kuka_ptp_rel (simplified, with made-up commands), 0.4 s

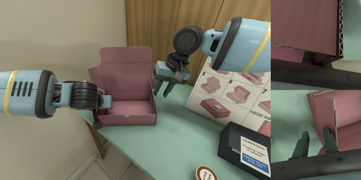R joints 141 30 -100 88 109 -76 56, 576 -102 123, 7 23 -97, -2 97 23, 31. L joints 136 35 -112 112 56 -67 89, 598 145 28, 60 0 -80, -2 100 -1, 9. Torso joints 315. Base. Head 0 38. Camera 229 0 408, 79 0 -62, 0 -100 0

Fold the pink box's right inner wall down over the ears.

R: PTP_REL {A1 -0.19, A2 -12.16, A3 -5.62, A4 -6.36, A5 -2.63, A6 -4.48, A7 4.15}
R: GRIP(65.6)
L: GRIP(0.0)
